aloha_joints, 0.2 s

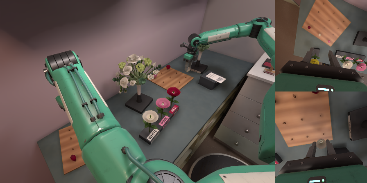R joints 113 64 -121 101 -83 78 -134, 567 -419 111, 1 0 -100, -21 -98 0, 35. L joints 112 43 -103 66 104 -97 19, 708 385 285, 1 -1 -100, -7 -100 1, 53. Torso joints 510. Base. Camera 350 553 687, 44 -62 -65, -83 -56 -3
[1.952, 0.750, -1.804, 1.157, 1.815, -1.697, 0.323, 0.48, 1.966, 1.123, -2.104, 1.771, -1.448, 1.361, -2.337, 0.32, 0.510, 0.000, 0.000, 0.000]

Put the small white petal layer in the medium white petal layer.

[1.952, 0.749, -1.804, 1.156, 1.815, -1.697, 0.322, 0.48, 2.031, 1.072, -2.087, 1.820, -1.396, 1.411, -2.261, 0.29, 0.509, 0.000, 0.000, 0.000]
